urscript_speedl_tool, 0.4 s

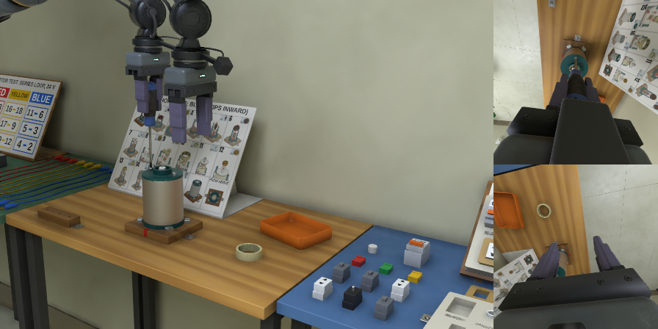R -100 225 1030, 0 100 1, -56 1 -83, 62. L -220 218 1273, -1 100 1, 60 0 80, 30. Base. Camera 514, 0 27 96, 100 -1 0

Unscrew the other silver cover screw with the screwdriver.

speedl(in_tool([0.000, 0.000, 0.000, 0.00, 0.00, 0.00]), a=5) # right
rq_move(86) # right
speedl(in_tool([0.000, -0.001, 0.000, 0.02, -0.01, -2.24]), a=5) # left
rq_move(254) # left
set_base([0.000, 0.000, 0.000])
